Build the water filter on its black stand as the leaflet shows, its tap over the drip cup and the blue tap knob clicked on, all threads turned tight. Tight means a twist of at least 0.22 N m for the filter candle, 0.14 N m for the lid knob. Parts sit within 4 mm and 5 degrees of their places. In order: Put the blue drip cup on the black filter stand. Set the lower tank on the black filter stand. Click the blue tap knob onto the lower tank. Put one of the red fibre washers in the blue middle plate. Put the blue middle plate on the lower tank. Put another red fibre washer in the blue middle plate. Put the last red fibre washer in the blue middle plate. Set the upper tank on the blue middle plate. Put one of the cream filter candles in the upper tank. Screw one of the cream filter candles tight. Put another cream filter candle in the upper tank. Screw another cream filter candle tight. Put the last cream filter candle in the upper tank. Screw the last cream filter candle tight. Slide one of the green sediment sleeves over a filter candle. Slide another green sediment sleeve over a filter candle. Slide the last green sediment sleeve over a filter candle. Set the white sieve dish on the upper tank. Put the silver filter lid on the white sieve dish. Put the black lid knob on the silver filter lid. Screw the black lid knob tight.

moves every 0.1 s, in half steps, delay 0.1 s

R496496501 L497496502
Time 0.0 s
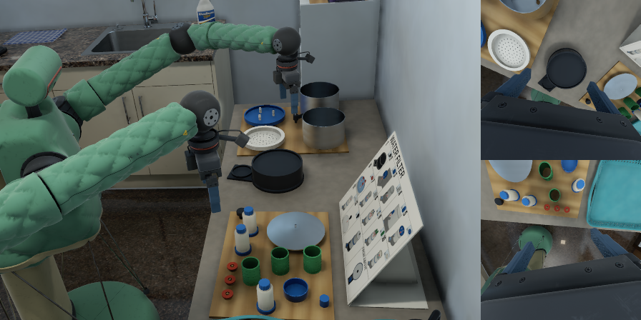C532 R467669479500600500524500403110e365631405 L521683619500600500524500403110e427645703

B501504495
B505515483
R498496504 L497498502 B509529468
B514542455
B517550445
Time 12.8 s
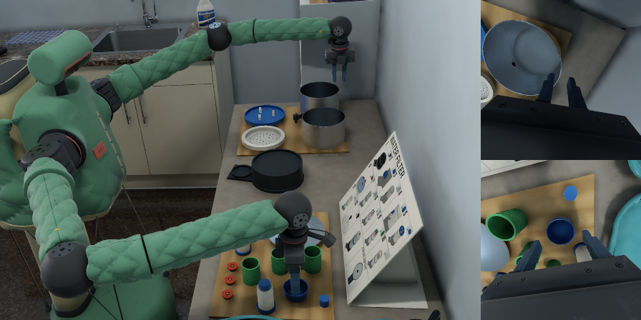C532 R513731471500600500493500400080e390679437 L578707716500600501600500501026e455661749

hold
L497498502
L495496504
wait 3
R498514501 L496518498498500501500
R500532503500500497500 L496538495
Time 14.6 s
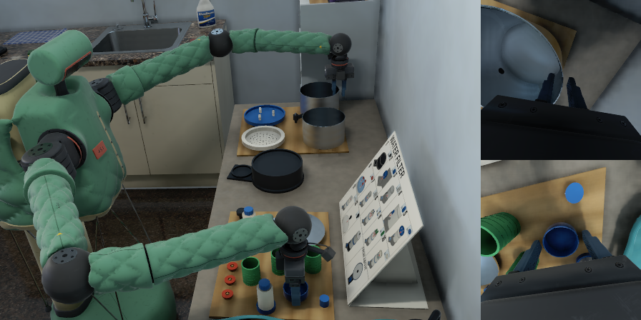C532 R513742471501600500493500400080e390683437 L578723715500600500600500501026e455668751

hold
hold
hold
hold
R498496501500500500494
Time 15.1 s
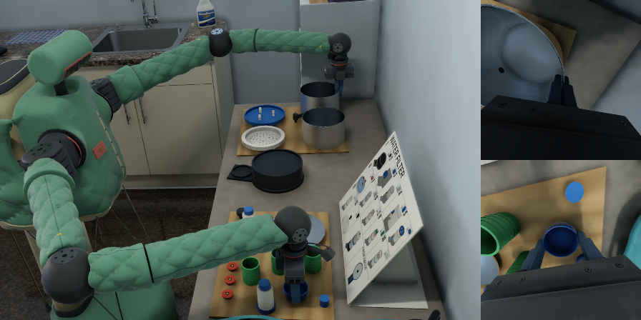C532 R513742471501600500493500400063e390683437 L578723715500600500600500501002e455668751

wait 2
R500468503
R498436504e517480510
R495404514e518470511
R491388527498502501500e521462514
R484402558498504501500
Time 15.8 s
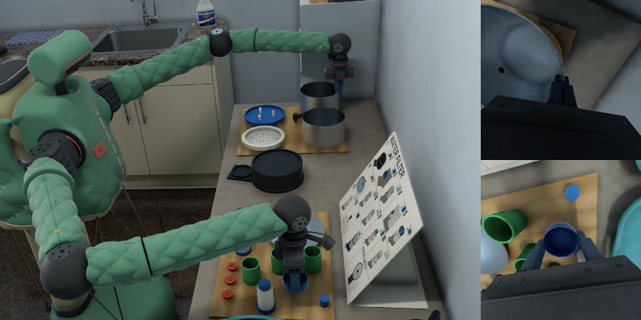C532 R513727473501600500493501400063e390676437 L578723715500600500600500501003e455668751

R476430588
R472454609500502500500
R469470621
R469476624501504502500e541482524
R467478625
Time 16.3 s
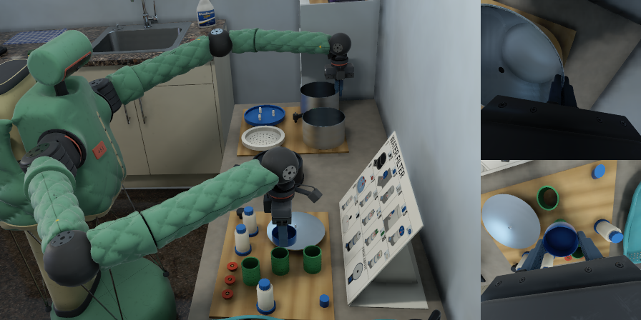C532 R507714495501600499491499400063e394673439 L578723715500600500600500501003e455668751

R467480623500502500500
R467486623500502500500
R467488625503504500500e556486538
R466492621503504500500e556482541
R466496621e558482544
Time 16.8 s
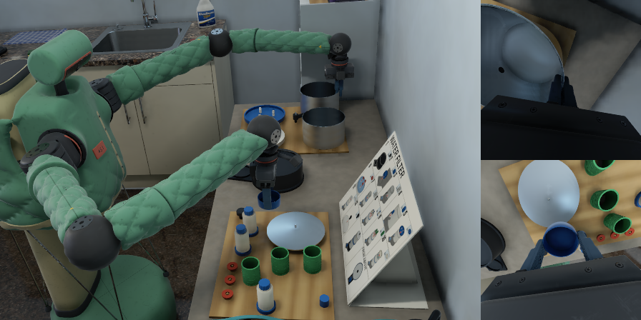C532 R499710529500600500488500401063e404668446 L578723715500600500600500501003e455668751

R467500623500502500500
R469504624500504500500
R467510623
R468512620501502502500e570494562
R466516624501504502500e572488571
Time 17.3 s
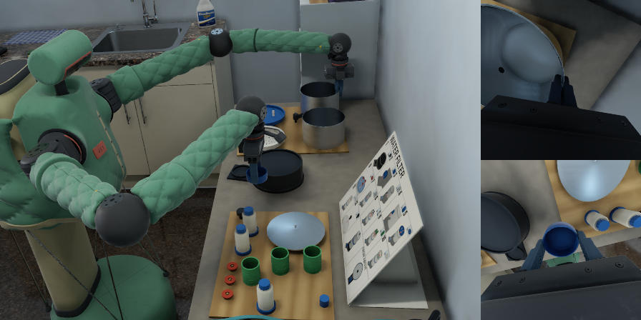C532 R491711562500600499485499401063e419663458 L578723715500600500600500501003e455668751

R466516621e571490577
R466516621502502499500e570498580
R468518620502502499500e570504582
R469526614500504500500e568506586
R471536605e562510586
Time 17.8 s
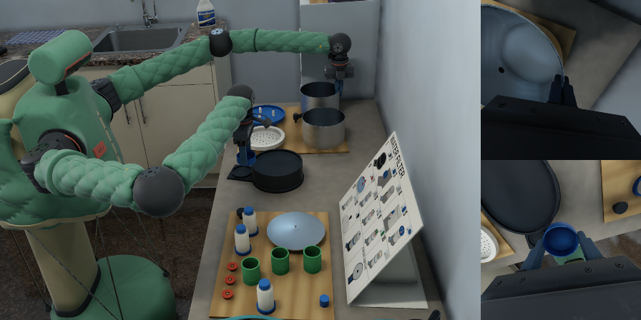C532 R482717598500600499482499402063e440660482 L578723715500600500600500501003e455668751

R474540592e555518579
R482532562503502500500e536520551
R488520534e522520529
R494508512 L496498498
hold
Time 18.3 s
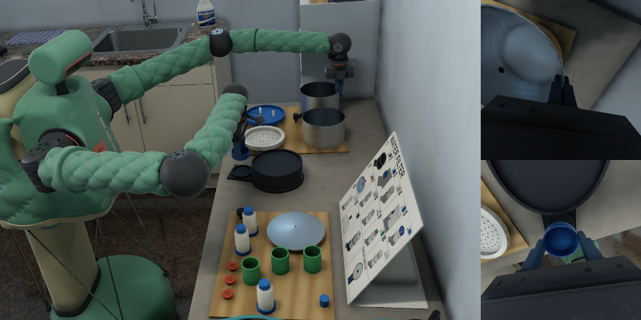C532 R477725616499600500480500402063e448661494 L578723715500600500600500501003e455668751

hold
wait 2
R498496497
R498498494
hold
hold
